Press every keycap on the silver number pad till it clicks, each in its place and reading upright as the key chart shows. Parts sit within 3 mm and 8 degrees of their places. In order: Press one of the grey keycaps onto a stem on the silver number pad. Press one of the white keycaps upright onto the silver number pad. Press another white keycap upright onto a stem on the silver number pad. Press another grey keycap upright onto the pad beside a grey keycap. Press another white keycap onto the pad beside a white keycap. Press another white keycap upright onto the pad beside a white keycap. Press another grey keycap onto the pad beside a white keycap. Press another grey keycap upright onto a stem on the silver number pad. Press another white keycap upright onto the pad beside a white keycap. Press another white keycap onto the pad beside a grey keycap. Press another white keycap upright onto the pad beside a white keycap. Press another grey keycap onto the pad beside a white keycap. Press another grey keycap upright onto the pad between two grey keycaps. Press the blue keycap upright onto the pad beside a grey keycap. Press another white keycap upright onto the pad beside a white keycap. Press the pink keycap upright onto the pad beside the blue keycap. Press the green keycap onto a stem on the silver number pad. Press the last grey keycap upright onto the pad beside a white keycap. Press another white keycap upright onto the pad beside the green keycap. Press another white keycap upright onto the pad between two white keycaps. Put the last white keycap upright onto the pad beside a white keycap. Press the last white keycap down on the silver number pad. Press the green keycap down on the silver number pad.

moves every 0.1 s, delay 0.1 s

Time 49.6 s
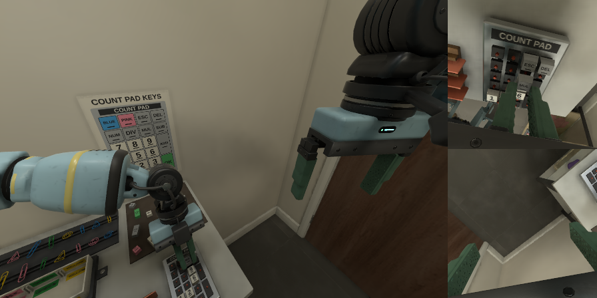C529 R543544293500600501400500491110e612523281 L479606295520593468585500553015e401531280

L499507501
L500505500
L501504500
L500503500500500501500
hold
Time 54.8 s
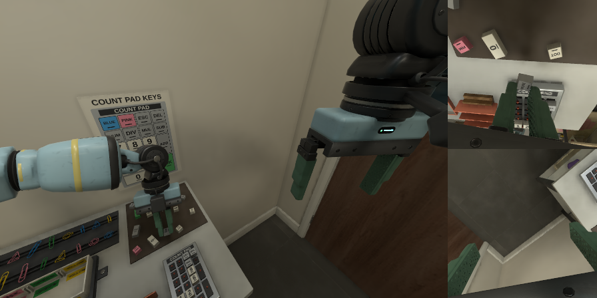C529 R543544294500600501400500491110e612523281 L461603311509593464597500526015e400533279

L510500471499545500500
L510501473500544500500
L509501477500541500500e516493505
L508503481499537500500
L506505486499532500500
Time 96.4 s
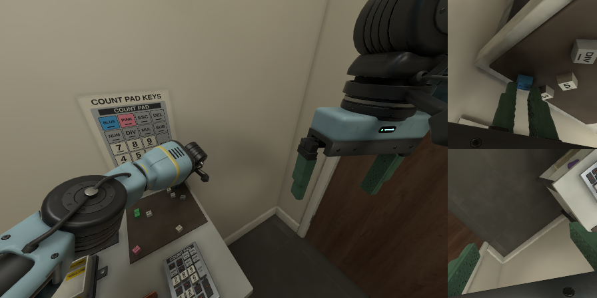C529 R543544293500600501400500491110e612523281 L448613372451584524457500410015e445552290

L500497500
L500492500
L500489495500494500500
L500488487500485500500
L503489478500476500500
L505489469500470500500
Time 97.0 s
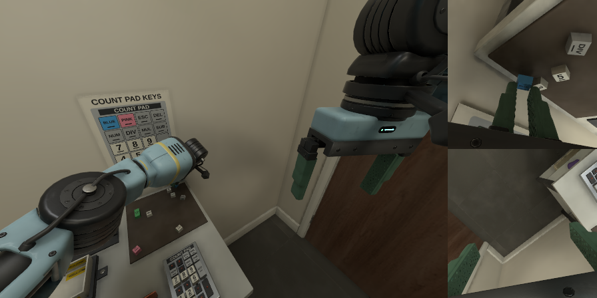C529 R543544293500600501400500491110e612523281 L448609370449584518467500406015e446550290

L507491462500465500500
L509492457500461500500
L513494453500458500500
L515494451500455500500
L515494450500455500500e475484502
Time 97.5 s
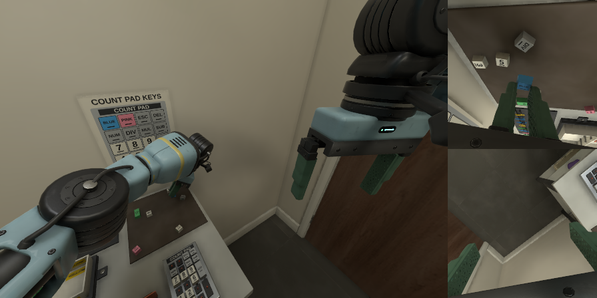C529 R543544293499600501400500491110e611523281 L452604349449584483533501406015e447548290

L514496450499457500500e467476499
L513497449499458499500
L514499449499458499500
L514499449500457499500
L515500450500457499500e444490486
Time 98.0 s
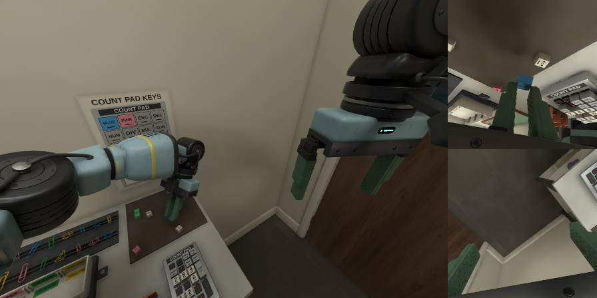C529 R543544294499600501400499491110e612523281 L460603322477584451591501458015e427540289

L515501453499457499500e446491482
L513503459499460499500e451494481
L511504466499464499500e457496480
Re501498499 L509505476500469499500e466497482
L506506484500474499500e473499484
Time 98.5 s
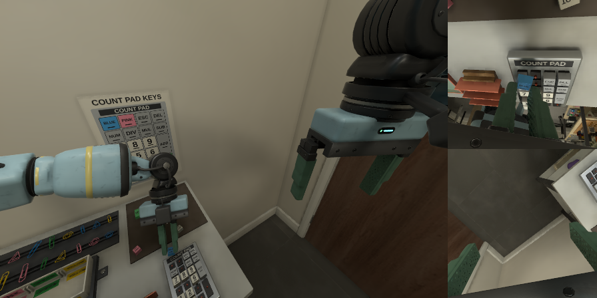C529 R543544294499600501400500491110e612523281 L467604299516584449595501531015e400536280

L503504492500484499500
hold
hold
hold
L500504500
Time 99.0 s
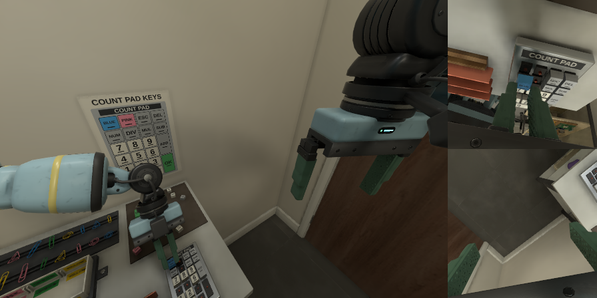C529 R543544294499600501400500491110e612523280 L469605295529584455584500554015e393535276

L499508500499501500500
L499509500
L500507500
L500505500
L500504500
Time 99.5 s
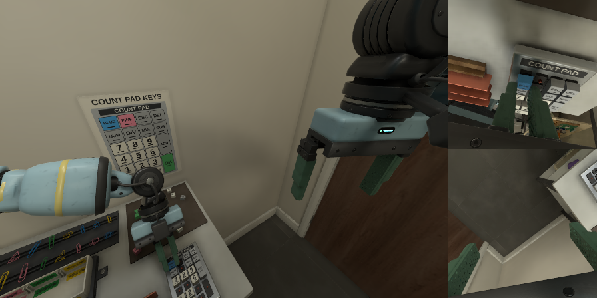C529 R543544294500600501400500491110e612523280 L468608295529584453585500553015e393537276

hold
L501503499
hold
hold
L500500500
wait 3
L500500500500500500508
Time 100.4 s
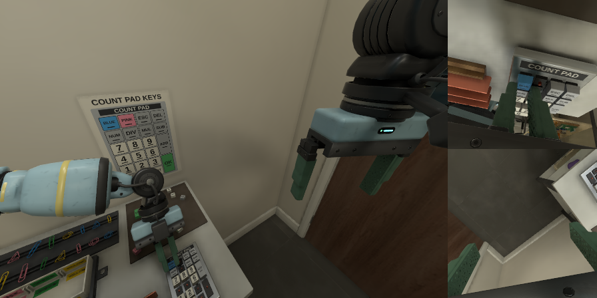C529 R543544294500600500400500491110e612523280 L468609295529584453585500553015e393538276

hold
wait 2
L500499500
L501495500
L499492501501503500500
L494491506502513501500
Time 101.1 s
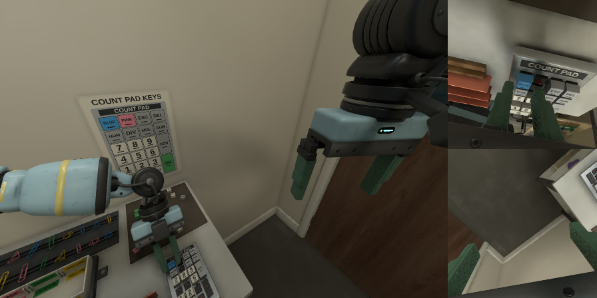C529 R543544294500600501400500491110e612523280 L468608295529584453585500553023e393537276

L486492515502522501500
L478494525503530501500
L470496533504535501500
L465497540505539501500
L461500544505541500500e523498511
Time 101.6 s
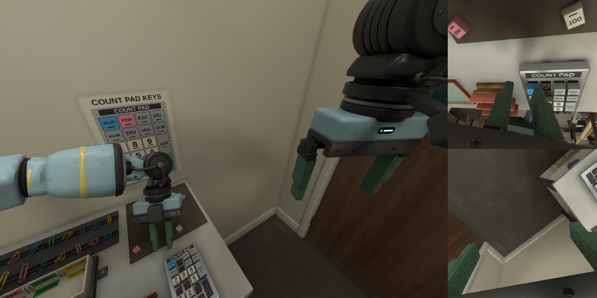C529 R543544294500600501400500491110e612523280 L459604305506587450599499512023e401536281

L460502546505543499500
L461504544505542499500
L465507540505539498500
L471510535504535498500
L478513526504530498500
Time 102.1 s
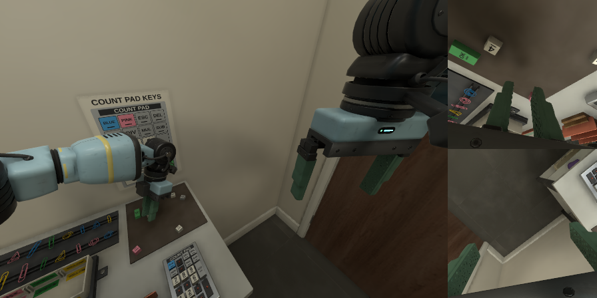C529 R543544294500600501400500491110e612523280 L439605328476591466580499440023e410538285

L487512516503522498500
L494507508501511499500
hold
hold
hold
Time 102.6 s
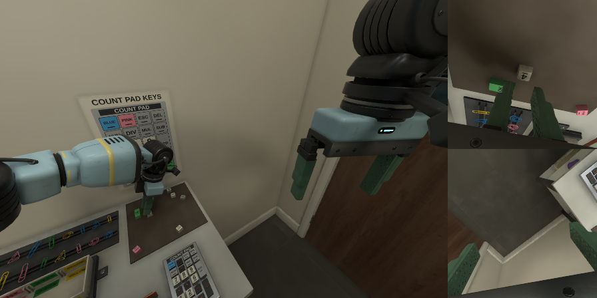C529 R543544294500600501400500491110e612523280 L433610337469593478556499417023e410540285

L500505500501500500500
L500510500
L500511500
L500508501
hold
